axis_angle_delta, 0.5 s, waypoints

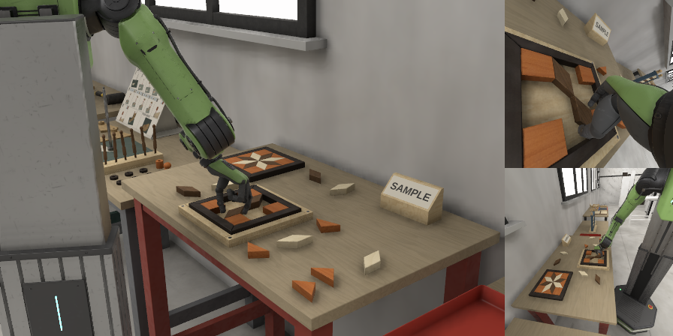R 157 -400 40, -23 6 -97, -24 -97 -1, 28, tips 15 17 124, 15 77 125, 6 43 74, -10 40 66. Base. Camera -1289 -376 683, 94 -5 -34, -7 -100 -4

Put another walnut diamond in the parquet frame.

position: 5.6 -4.7 4.0; rotation: -0.23 0.34 0.91 12.2; gripper: 3.2; thumb: 0.0 -0.3 0.0; index: 0.0 0.3 0.0; middle: 0.0 0.0 0.0; ring: 0.0 0.0 0.0
base: 0.0 0.0 0.0
